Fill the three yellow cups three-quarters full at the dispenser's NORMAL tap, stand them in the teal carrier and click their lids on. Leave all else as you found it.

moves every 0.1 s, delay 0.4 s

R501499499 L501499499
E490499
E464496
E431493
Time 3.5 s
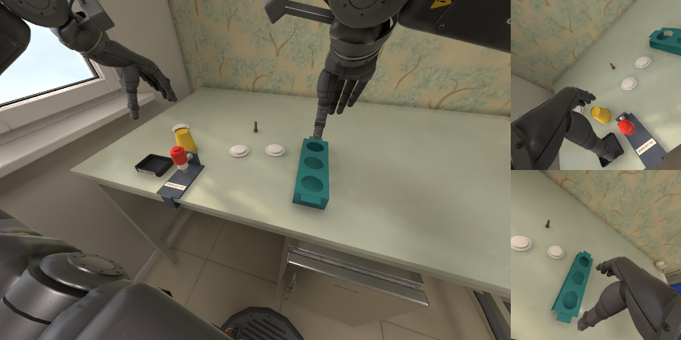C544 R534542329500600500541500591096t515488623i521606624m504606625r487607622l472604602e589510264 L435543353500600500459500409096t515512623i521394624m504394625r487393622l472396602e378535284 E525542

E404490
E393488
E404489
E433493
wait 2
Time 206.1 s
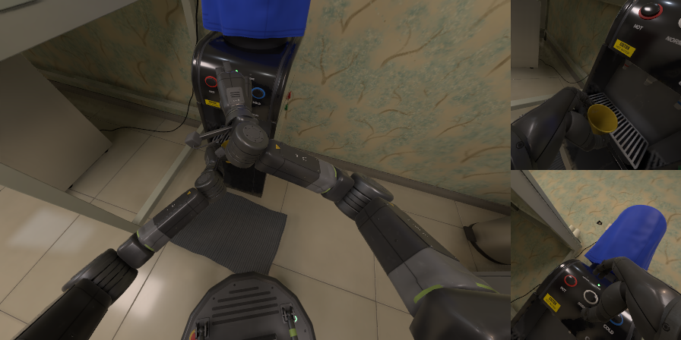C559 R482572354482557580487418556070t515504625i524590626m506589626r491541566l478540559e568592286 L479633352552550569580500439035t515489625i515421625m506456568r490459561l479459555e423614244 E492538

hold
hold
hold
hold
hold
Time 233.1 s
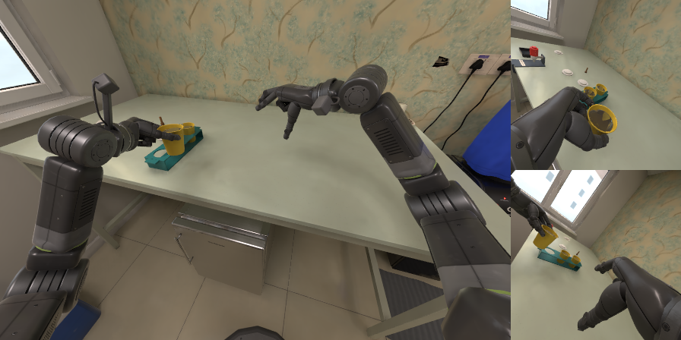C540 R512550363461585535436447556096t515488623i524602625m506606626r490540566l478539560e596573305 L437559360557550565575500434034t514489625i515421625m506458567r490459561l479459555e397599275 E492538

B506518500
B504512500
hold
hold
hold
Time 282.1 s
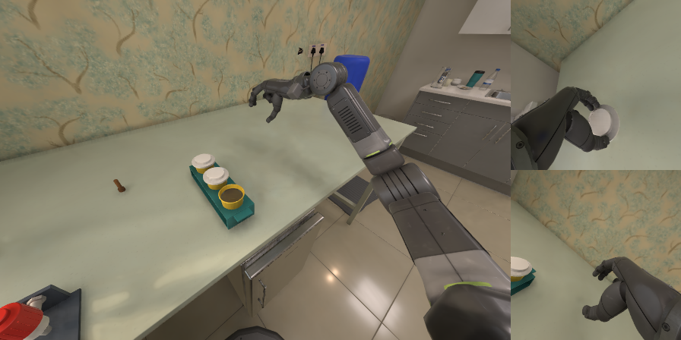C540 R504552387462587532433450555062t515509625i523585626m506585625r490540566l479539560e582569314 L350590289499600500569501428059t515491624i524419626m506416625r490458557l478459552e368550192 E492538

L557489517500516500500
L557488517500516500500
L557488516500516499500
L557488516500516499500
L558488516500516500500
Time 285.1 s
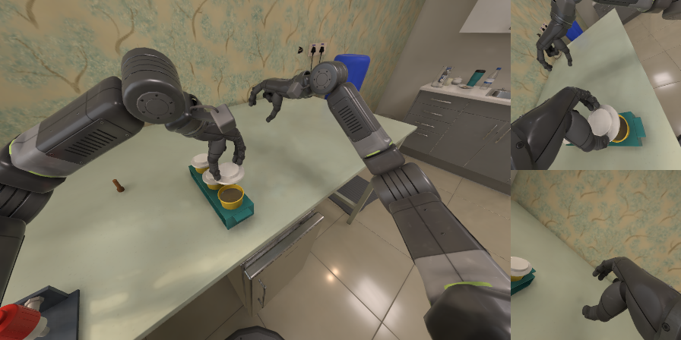C540 R504552387462587532433450555062t515509625i523585626m506585625r490540566l479539560e581569313 L483565328500600500447500415059t515491625i524419626m506416625r490458557l478459552e400550290 E492538

L499524499
L499517499
L500512499
L500508499
L500508499
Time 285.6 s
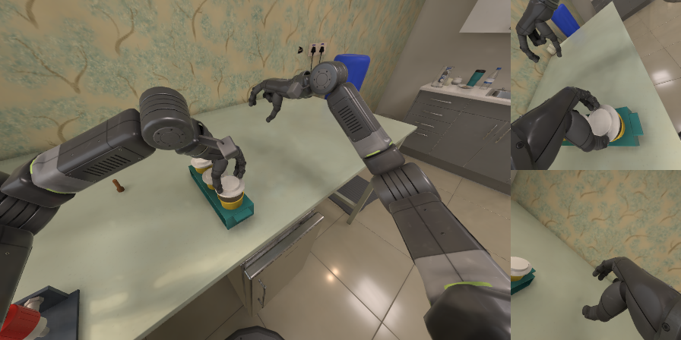C540 R504552387462587532433450555062t515509625i523585626m506585625r490540566l479539560e581569313 L483579329499600499447499415059t515491624i524419626m506416625r490458557l478459552e398559289 E492538

L500510498
L500512498499500500500
L499512499
L499512499
hold
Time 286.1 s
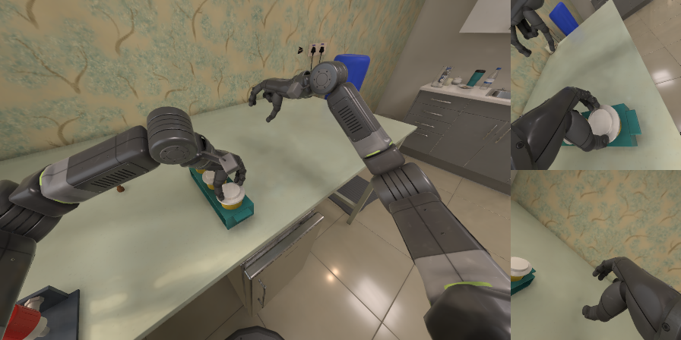C540 R504552387462586532433450555062t515509625i523585626m506585625r490540566l479539560e581569314 L483584329500600499447499415057t515490624i524420625m506417625r490458557l478459552e398561289 E492538

L499512498
hold
hold
L499508498
L499504498
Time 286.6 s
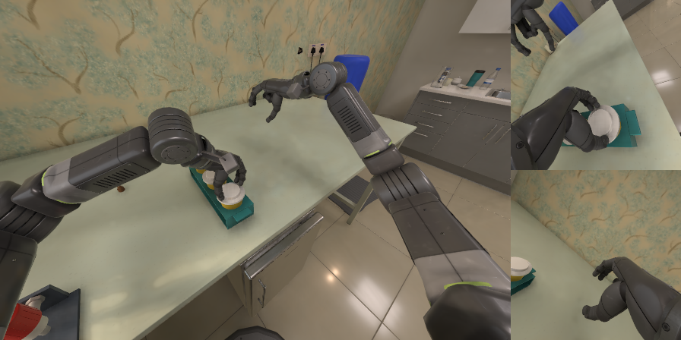C540 R504552387462587532433450555062t515509625i523585626m506585625r490540566l479539560e581569314 L483584330500600499447499415057t514490624i524420625m506417625r490458557l478459552e398561289 E492538

L499499498
L499495498
hold
L500495498
Lt500493500i499505500m500504500
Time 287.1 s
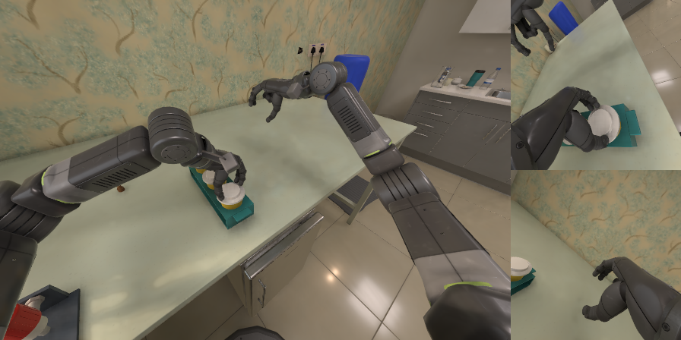C540 R504552387462587532433450555062t515509625i523585626m506585625r490540566l479539560e581569314 L483584329500600498447498415057t514490624i524420625m506417625r490458557l478459552e398561289 E492538

Lt500494499
Li500506499m500503500
Lt501493499i500506499m500503500
Li500506499
hold
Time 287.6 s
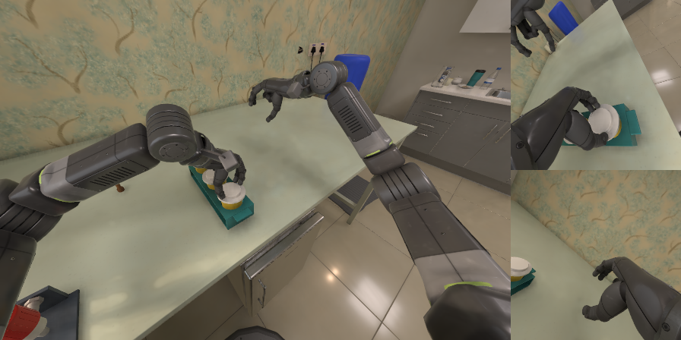C540 R504552387462587532433450555062t515509625i523585626m506585625r490540566l479539560e581569313 L483582329500600498447498415049t515485625i524421626m506421625r490458557l478459552e398560289 E492538

hold
hold
hold
L499499498
hold
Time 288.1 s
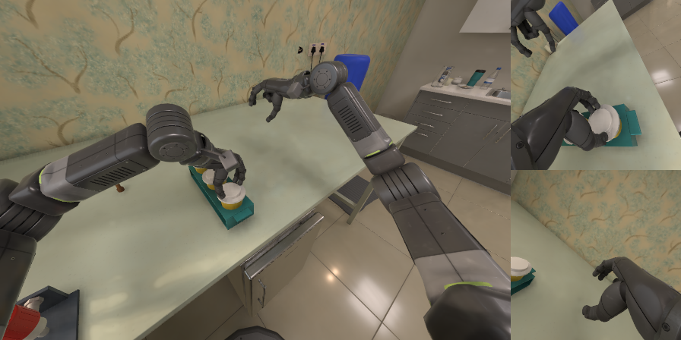C540 R504552387462587532433450555062t515509625i523585626m506585625r490540566l479539560e581569313 L483582329500600498447499415048t515485624i524422625m506423625r490458557l478459552e398560289 E492538

L499499498
hold
hold
hold
L499497499
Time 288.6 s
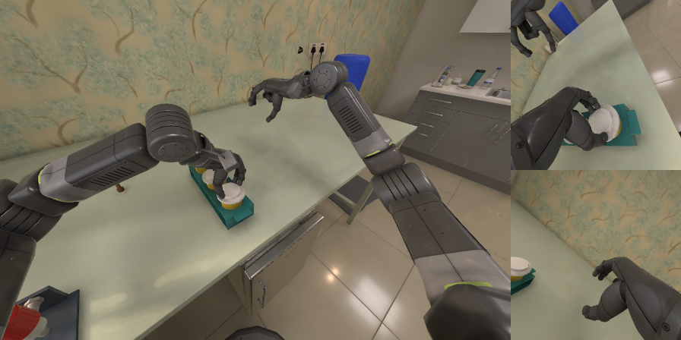C540 R504552387462587532433450555062t515509625i523585626m506585625r490540566l479539560e581569313 L483582329500600498447499415047t515485624i524423625m506423625r490458557l478459552e398560289 E492538

L500495499
L500494499t501492500i499504500m500503500
L500494499t500495500i500504500m500503500
Lt500496500m500504500
Lt499501500i500501500m500501500r500502509l501502507
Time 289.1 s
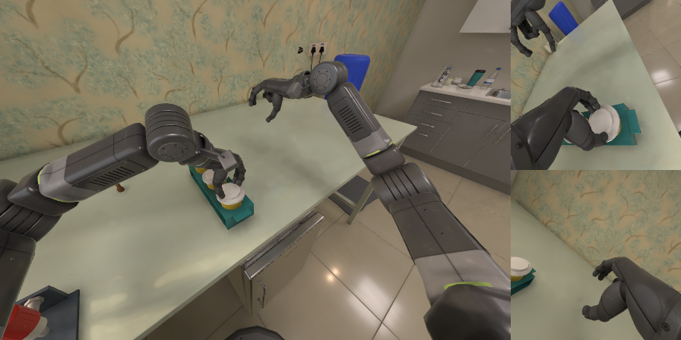C540 R504552387462587532433450555062t515509625i523585626m506585625r490540566l479539560e581569313 L482582328500600498447498415043t515482624i524425625m506424625r490458557l478459552e398560289 E492538

Lt499498500i500503500m500504500
Li500503500m500504500
Li500504500m500504500l500500502
Lt500497500i500504500m500504500
Lt500497500m500504500
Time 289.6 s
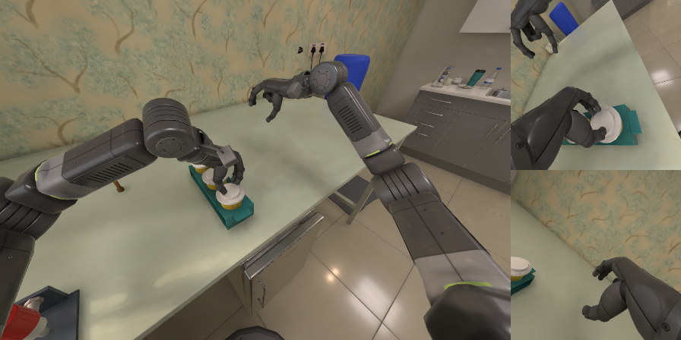C540 R504552387462587532433450555062t515509625i523585626m506585625r490540566l479539560e581569313 L482580328500600498447498415033t516476624i523430625m506428625r490459561l479460555e398559289 E492538

Li500504500m500504500
Lt500497500i500504500m500504500
Lt500497500m500504500
Lt500497500i500504500m500504500
Lt500497500i500504500m500504500
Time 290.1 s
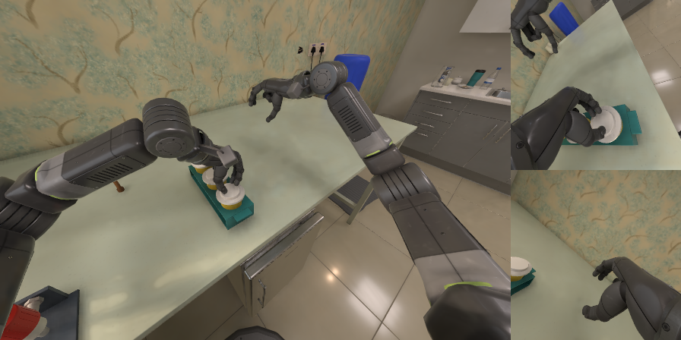C540 R504552387462587532433450555062t515509625i523585626m506585625r490540566l479539560e581569313 L482580328500600498447498415023t515473624i523435625m506434625r490460566l479461559e398559289 E492538

Lt500497500i500504500m500504500
Lt500497500i500504500m500504500
Lt500496500i500504500m500504500
Li500504500m500505500
Lt500496500i500504500m500505500
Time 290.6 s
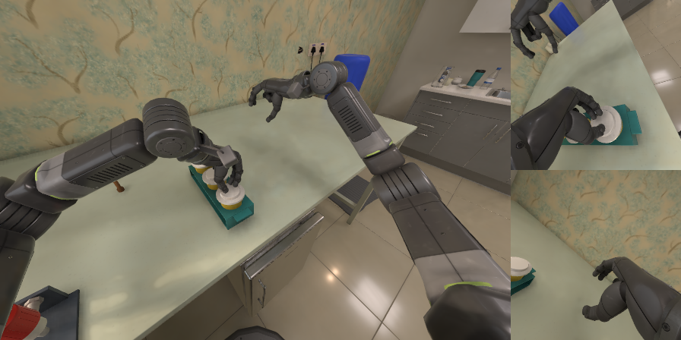C540 R504552387462587532433450555062t515509625i523585626m506585625r490540566l479539560e581569313 L482580328500600498447498415013t515469624i524441625m506440625r490460566l479461559e398559289 E492538

Lt500496500i500504500m500505500
Li500504500
Lt500496500
Lt500496500
hold
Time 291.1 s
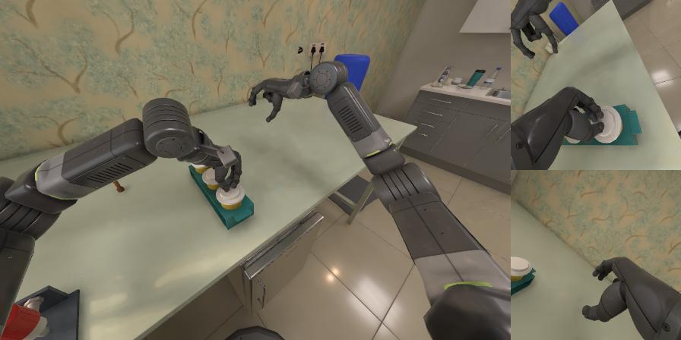C540 R504552387462587532433450555062t515509625i523585626m506585625r490540566l479539560e581569313 L482580328500600498447498415002t515464624i524447625m506447625r490460566l479461559e398559289 E492538

Lt500498499i500502499m500501499
Lt500494498i499504499m500504499r500500498l500500498
Lt500495498i499503499m500503499r500500497l501500497
L500496499t500498500i499501500m500501500r500500498l501500498
L500487499t500510501i501489502m501488502l501500500
